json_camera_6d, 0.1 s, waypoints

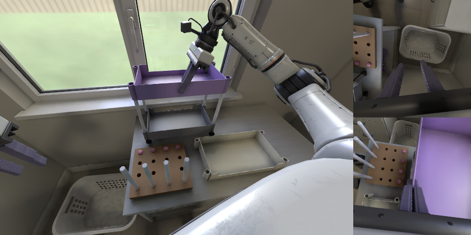R 20 -116 491, -41 69 59, -15 -69 71, 3. L -416 135 331, -2 66 75, -90 32 -30, 44. Base. Head -25 44. Camera 1371, 0 -72 -69
{"right": {"position": [0.020, -0.116, 0.491], "rotation": [-0.901, -0.203, -0.384, -0.146, -0.692, 0.707], "gripper": 0.003}, "left": {"position": [-0.416, 0.135, 0.331], "rotation": [0.434, 0.685, -0.586, -0.901, 0.317, -0.297], "gripper": 0.044}, "base": [0.000, 0.000, 0.000], "head": [-0.438, 0.767]}

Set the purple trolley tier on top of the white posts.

{"right": {"position": [0.019, -0.111, 0.496], "rotation": [-0.903, -0.201, -0.379, -0.144, -0.689, 0.710], "gripper": 0.000}, "left": {"position": [-0.416, 0.136, 0.331], "rotation": [0.434, 0.685, -0.585, -0.901, 0.317, -0.297], "gripper": 0.044}, "base": [0.000, 0.000, 0.000], "head": [-0.449, 0.763]}
